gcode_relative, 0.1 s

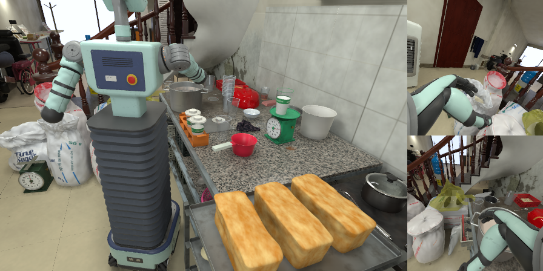R 562 -7 361, -8 59 -80, 98 -8 -16, 81, tips 13 -23 96, 18 101 97, 3 101 98. L 275 553 284, 91 4 -41, 7 -100 7, 53, tips 13 -6 105, 18 -72 106, 3 -72 105. Base. Camera -1064 -480 731, 88 9 -47, 12 -99 3

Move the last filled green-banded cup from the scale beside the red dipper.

T1 G91 G1 X-3.9 Y-14.3 Z5.4 A-0.7 B0.4 C-1.0 S80.6
T2 G91 G1 X0.0 Y0.0 Z0.0 A0.0 B0.0 C0.0 S53.2
